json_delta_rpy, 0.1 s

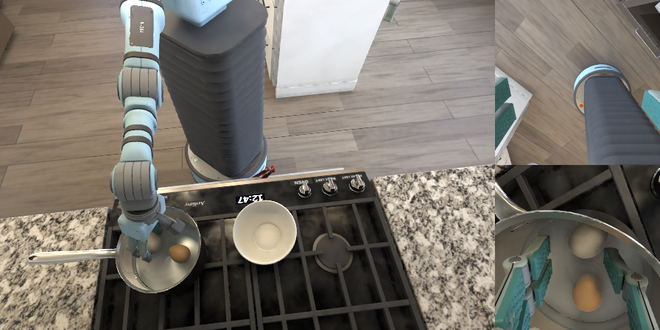R 419 -634 276, -3 -27 -96, -31 92 -24, 54. L 552 212 446, 0 0 -100, 0 -100 0, 120. Camera 702 -605 905, -32 36 -87, 78 63 -3

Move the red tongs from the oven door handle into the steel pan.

{"right": {"position": {"x": 1.1, "y": 2.1, "z": 20.2}, "grip": 0.46}}
